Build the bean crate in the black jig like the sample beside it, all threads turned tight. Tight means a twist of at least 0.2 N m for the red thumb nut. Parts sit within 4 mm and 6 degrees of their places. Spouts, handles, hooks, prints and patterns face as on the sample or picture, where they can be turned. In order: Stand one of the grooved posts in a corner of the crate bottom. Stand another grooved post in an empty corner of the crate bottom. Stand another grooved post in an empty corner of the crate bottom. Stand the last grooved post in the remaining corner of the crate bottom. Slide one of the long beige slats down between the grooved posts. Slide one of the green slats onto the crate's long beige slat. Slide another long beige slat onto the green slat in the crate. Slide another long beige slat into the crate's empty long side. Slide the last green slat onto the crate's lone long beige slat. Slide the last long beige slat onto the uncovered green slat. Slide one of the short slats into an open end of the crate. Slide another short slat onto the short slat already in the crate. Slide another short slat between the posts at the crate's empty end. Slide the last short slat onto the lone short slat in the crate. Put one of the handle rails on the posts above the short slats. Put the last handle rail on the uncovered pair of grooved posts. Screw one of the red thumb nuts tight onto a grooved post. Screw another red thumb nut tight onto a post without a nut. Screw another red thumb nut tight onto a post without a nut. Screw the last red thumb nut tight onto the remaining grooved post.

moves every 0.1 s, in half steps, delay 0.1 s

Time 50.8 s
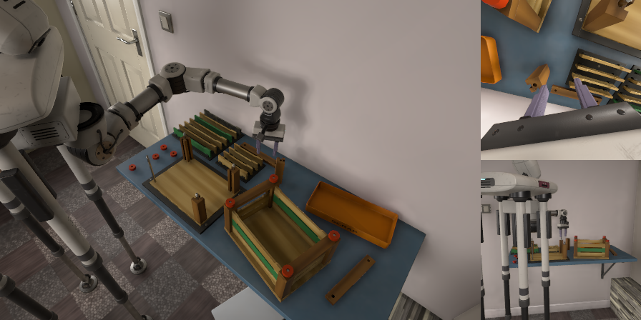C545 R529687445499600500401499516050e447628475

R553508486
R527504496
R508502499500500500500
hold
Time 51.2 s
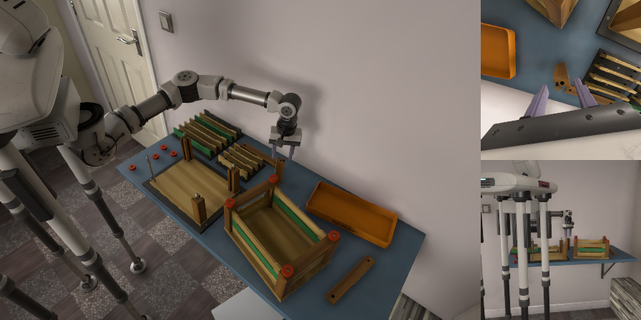C545 R538688443500600500401500513050e453629470

hold
R497514503
R495528506
R495550506500498500500
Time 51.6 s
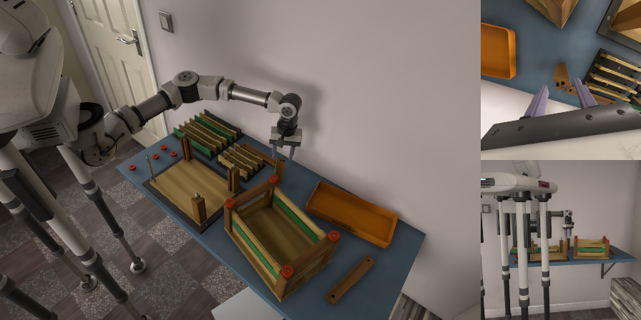C545 R538690443500600500401500513050e453630471

R497560503
R500554500
R500536500
R500518500
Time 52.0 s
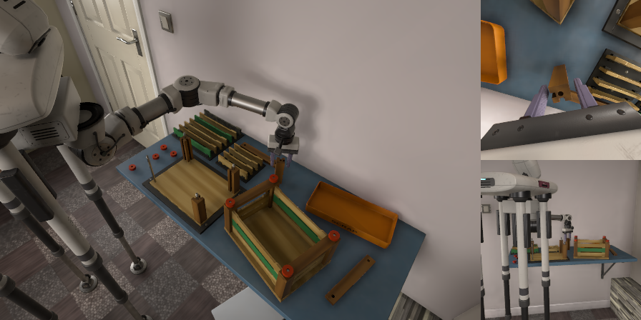C545 R538701444500600500401500512050e453635471

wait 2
R500498500500500500460
R500498500500500500460
R500500500500500500460
hold
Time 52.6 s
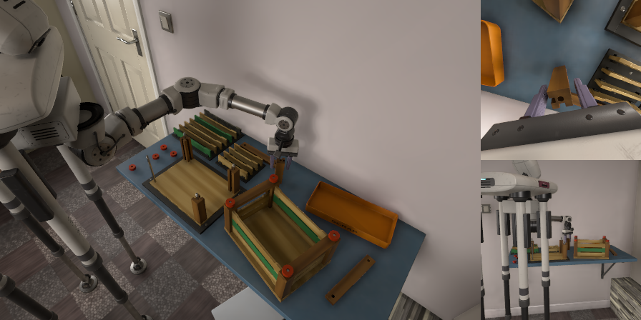C545 R538702444500600500401500512047e453636471

R500500500500500500461
hold
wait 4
R500490500
R500478500
